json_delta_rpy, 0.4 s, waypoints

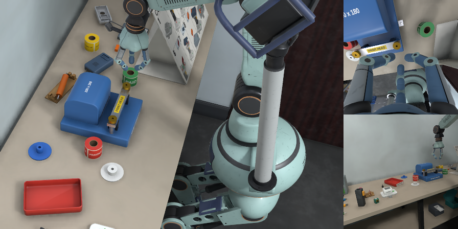R 358 -18 188, -1 0 -100, -72 -69 1, 24, tips 0 -23 145, 16 9 144, -16 9 144. Camera 182 1252 1354, 1 -68 -73, -98 -16 13

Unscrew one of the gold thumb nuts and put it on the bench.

{"arm": {"position": {"x": 8.3, "y": 10.8, "z": -35.5}, "rotation": {"roll": 0.1, "pitch": -0.2, "yaw": -35.8}, "grip": 0.26, "thumb": {"thumb_x": 0.0, "thumb_y": -3.7, "thumb_z": 1.3}, "index": {"index_x": 6.6, "index_y": 4.1, "index_z": 2.1}, "middle": {"middle_x": -6.6, "middle_y": 3.8, "middle_z": 2.1}}}
